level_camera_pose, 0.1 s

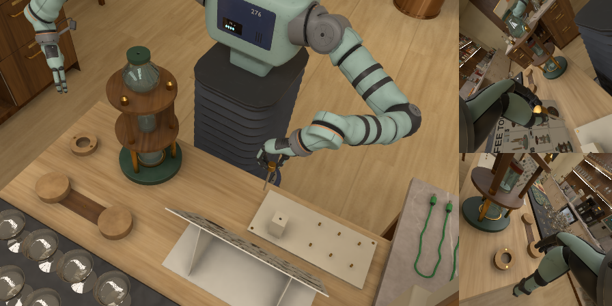R -447 882 937, 0 100 0, 28 0 -96, 77, tips 12 -6 104, 17 84 106, 3 84 105. L 172 809 598, 1 100 0, 97 -1 -23, 15, tips 13 -24 105, 17 -51 105, 3 -51 105. Base. Camera 1115, 6 79 61, 100 -8 0
R388720484500600500528500404077t500500500i500500500m500500500 L543702399501600500597499477015t500500500i500500500m500500500 B500500500

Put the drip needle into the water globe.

R388721484500600500528500404077 L534694405500600500597500477000t500489497i500505498m500505498
